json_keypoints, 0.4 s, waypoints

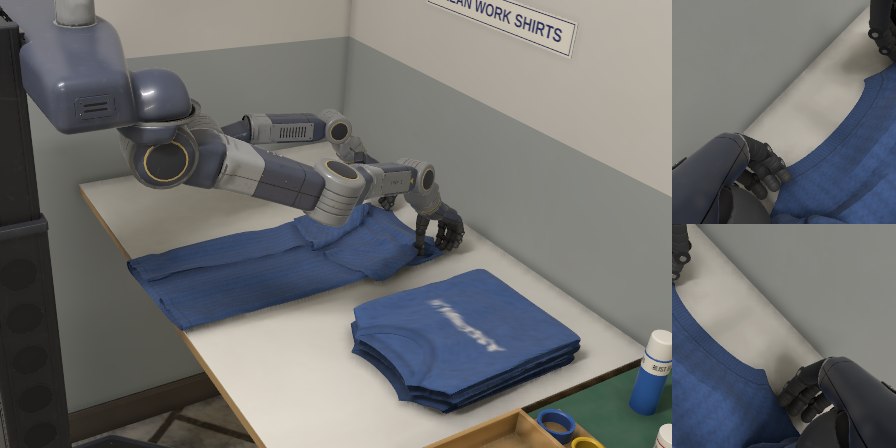R 736 -125 818, 0 0 -100, 98 21 0, 50, tips 15 12 124, 21 78 125, 4 76 125, -12 76 122, -28 78 109. L 731 88 818, 0 0 -100, -98 21 0, 51, tips 15 -11 124, 21 -77 125, 4 -77 125, -12 -75 122, -27 -77 109. Base. Camera -320 -1288 1692, 50 73 -47, 84 -53 7
{"right": {"points": [736.2, -124.8, 937.7, 701.9, -132.2, 817.8, 770.3, -117.7, 817.7], "thumb": [14.9, 12.2, 123.7], "index": [20.6, 78.1, 125.0], "middle": [4.0, 76.0, 125.2], "ring": [-12.5, 76.2, 121.6], "little": [-28.0, 77.6, 109.5]}, "left": {"points": [730.4, 88.0, 938.0, 696.0, 95.3, 817.9, 765.7, 80.3, 818.2], "thumb": [14.8, -10.7, 123.5], "index": [21.0, -77.2, 125.0], "middle": [4.0, -76.8, 124.9], "ring": [-12.3, -75.3, 121.9], "little": [-27.4, -77.4, 109.3]}, "base": [0.0, 0.0, 0.000]}

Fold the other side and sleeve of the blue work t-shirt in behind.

{"right": {"points": [743.2, -124.6, 937.7, 716.7, -130.4, 817.7, 769.9, -119.1, 817.7], "thumb": [16.0, 28.3, 122.3], "index": [21.1, 71.5, 124.4], "middle": [4.0, 72.3, 124.2], "ring": [-12.5, 71.7, 121.5], "little": [-28.0, 73.4, 109.4]}, "left": {"points": [736.0, 86.5, 938.0, 717.2, 90.5, 817.9, 756.7, 82.1, 818.2], "thumb": [16.7, -41.0, 119.2], "index": [21.0, -64.6, 123.2], "middle": [4.0, -70.8, 123.9], "ring": [-12.4, -72.5, 121.8], "little": [-27.1, -75.2, 109.2]}, "base": [-0.3, 0.0, 0.000]}
